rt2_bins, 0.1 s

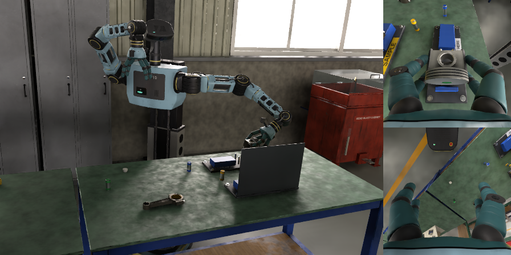R 342 67 1288, 0 0 -100, 0 100 0, 112, tips 19 -66 131, 19 66 131, -19 66 131, -19 -66 131. L 81 598 954, 56 -58 -59, -71 -70 1, 63, tips 19 39 131, 19 -40 131, -19 -41 131, -19 40 131. Base. Camera 1822 986 1594, -88 -37 -31, -40 91 5

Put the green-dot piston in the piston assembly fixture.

0 128 128 128 128 128 128 0 128 128 128 128 128 128 128 128 128 128 128 128 129 128 122 128 126 128 144 128 128 128 128 128 128 128 128 128 128 128 128 128 128 128
